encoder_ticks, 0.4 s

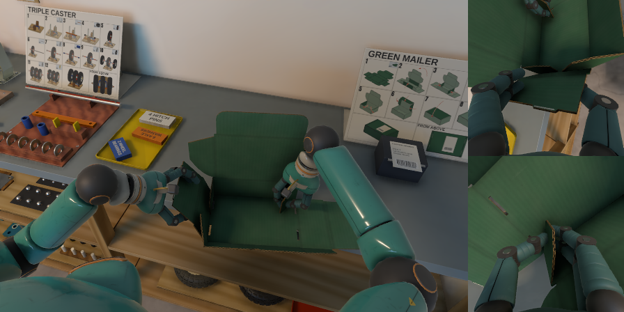R joints 65 47 -38 82 73 -95 -31, 548 -210 893, 4 18 -98, 35 92 18, 0, tips 0 -3 141, 12 11 147, -12 8 145. L joints 40 23 -27 133 29 -92 62, 439 17 962, 58 -48 -66, -80 -19 -56, 65, tips 0 40 145, 12 -41 147, -12 -44 146. Torso joints 472. Base. Camera 3 -206 1551, 71 19 -68, 28 -96 2
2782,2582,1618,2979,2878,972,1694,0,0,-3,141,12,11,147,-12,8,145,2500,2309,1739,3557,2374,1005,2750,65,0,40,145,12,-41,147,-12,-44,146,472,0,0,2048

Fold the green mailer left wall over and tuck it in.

2782,2570,1607,2954,2878,972,1686,0,0,20,127,12,-16,133,-12,-16,134,2444,2275,1631,3616,2177,1023,2810,62,0,40,145,12,-40,147,-12,-40,146,471,0,0,2048
